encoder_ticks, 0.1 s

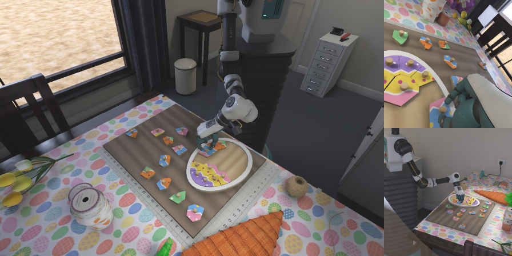R joints 21 0 73 -37 -93 90, 471 -342 54, 1 -1 -100, -4 -100 1, 10, tips 15 29 124, 15 65 125, 6 44 72, -10 41 64, -22 39 58. Torso joints 395. Base. Camera 1073 -476 723, -73 9 -67, 12 99 0
2284,2053,2879,1626,990,3077,10,15,29,124,15,65,125,6,44,72,-10,41,64,-22,39,58,395,0,0,2048

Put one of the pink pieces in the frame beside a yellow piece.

2286,2077,2920,1647,948,3059,11,15,29,124,15,65,125,6,44,74,-10,41,65,-21,39,58,395,0,0,2048
